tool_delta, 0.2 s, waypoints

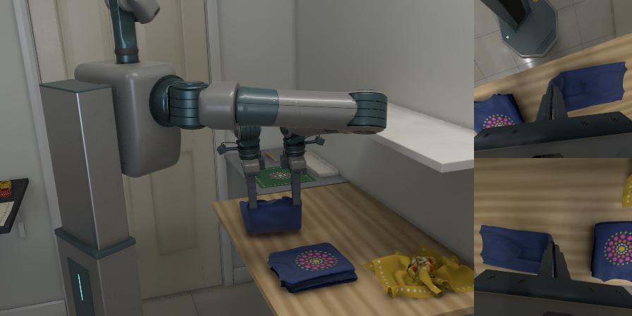R 163 633 1516, 3 100 9, 8 9 -99, 5. L 21 632 1502, 3 100 9, -8 -9 99, 5. Base. Camera 764, -1 30 95, 100 5 0

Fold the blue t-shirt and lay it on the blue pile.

R499459481497501500501 L501541482503500501495 B500500500
